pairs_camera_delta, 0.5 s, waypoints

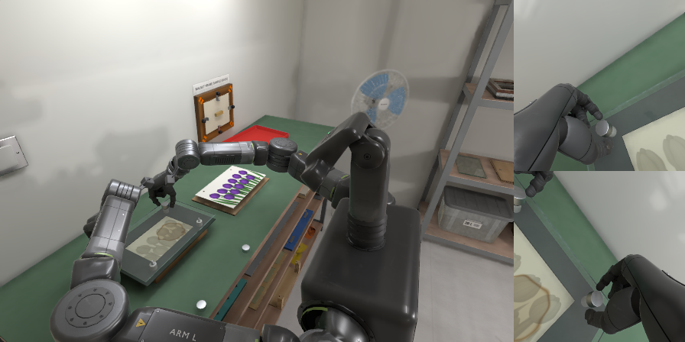R -314 111 949, 0 83 56, -99 -8 12, 18, tips 15 23 125, 15 71 126, 7 43 73, -10 40 65, -21 39 58. L -406 197 794, -1 86 52, 92 21 -34, 18, tips 15 -24 124, 15 -70 125, 7 -43 71, -10 -40 62, -21 -40 57. Base. Camera 652, 1 -87 -50

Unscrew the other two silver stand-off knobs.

R: position x=+0 y=-1 z=+0 rotation rx=-11.3 ry=+46.1 rz=+36.3 grip=+1 thumb thumb_x=+0 thumb_y=+0 thumb_z=-1 index index_x=+0 index_y=+0 index_z=-1 middle middle_x=+0 middle_y=+1 middle_z=+1 ring ring_x=+0 ring_y=+0 ring_z=+1 little little_x=+0 little_y=+0 little_z=+1 | L: position x=+0 y=+0 z=-1 rotation rx=-8.5 ry=+45.1 rz=+37.9 grip=+1 thumb thumb_x=-1 thumb_y=+0 thumb_z=+0 index index_x=+0 index_y=+1 index_z=+0 middle middle_x=+0 middle_y=+0 middle_z=+3 ring ring_x=+0 ring_y=+0 ring_z=+4 little little_x=+0 little_y=+0 little_z=+2 | base forward=+0 left=+0 turn_left=+0.0
